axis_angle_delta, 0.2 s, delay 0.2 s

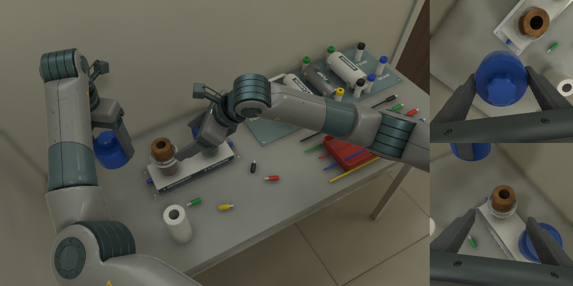R 696 270 205, 41 50 -76, 77 -64 0, 92. L 735 450 228, 0 -1 -100, -57 -82 1, 84. Base. Camera 167 351 893, 57 -16 -80, -39 -92 -9

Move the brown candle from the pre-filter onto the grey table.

right position: 3.0 3.3 -1.4; rotation: 0.66 -0.71 -0.25 1.4
left position: -0.8 5.2 0.1; rotation: 0.97 -0.26 0.02 0.4; gripper: 7.4
base: 0.0 0.0 0.0
